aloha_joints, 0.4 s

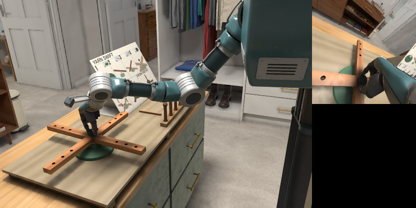R joints 35 5 -36 79 -11 -94 68, 621 -66 125, -1 -1 -100, 78 -62 0, 18, tips 10 22 124, 17 65 125, 7 45 63, -10 43 56, -22 42 51. Torso joints 684. Base. Camera 169 756 619, 22 -89 -40, -98 -22 -4
[0.614, 0.091, -0.630, 1.384, -0.196, -1.632, 1.181, 0.19, 0.010, 0.022, 0.124, 0.017, 0.065, 0.125, 0.007, 0.045, 0.063, -0.010, 0.043, 0.056, -0.022, 0.042, 0.051, 0.684, 0.000, 0.000, 0.000]

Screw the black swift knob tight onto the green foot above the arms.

[0.617, 0.088, -0.629, 1.382, -0.198, -1.638, 1.184, 0.25, 0.011, 0.017, 0.124, 0.016, 0.070, 0.125, 0.007, 0.045, 0.064, -0.011, 0.043, 0.055, -0.021, 0.041, 0.051, 0.684, 0.000, 0.000, 0.000]
